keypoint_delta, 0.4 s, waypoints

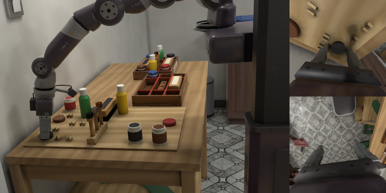R 575 126 1256, 0 100 0, -100 0 9, 94. L -369 449 1007, -15 99 -3, 21 0 -98, 60. Base. Camera 480, -3 33 94, 100 8 0

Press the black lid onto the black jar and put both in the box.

R500500500 L501506499499501501499500501 B500500500
